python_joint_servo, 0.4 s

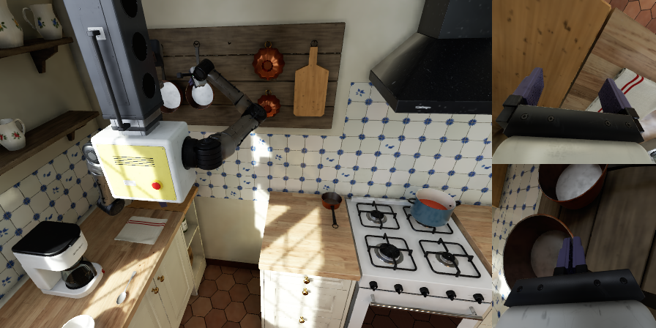R joints 88 23 -49 103 69 -78 117, 559 -11 798, 58 62 -52, 36 38 85, 3. L joints 4 19 -19 86 25 -79 119, 419 243 79, 6 -12 -99, -97 -24 -3, 94. Torso joints 718. Base. Camera -822 -553 1178, 83 17 -53, 17 -98 -5
right.servo_j([1.544, 0.402, -0.853, 1.790, 1.196, -1.367, 2.047])
right.gripper.move(0.003)
left.servo_j([0.077, 0.326, -0.326, 1.500, 0.437, -1.379, 2.078])
left.gripper.move(0.094)
torso.move(0.718)
base.move(0.000, 0.000, 0.000)

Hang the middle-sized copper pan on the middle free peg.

right.servo_j([1.561, 0.334, -0.874, 1.658, 1.172, -1.333, 1.979])
right.gripper.move(0.000)
left.servo_j([0.078, 0.326, -0.326, 1.499, 0.437, -1.378, 2.078])
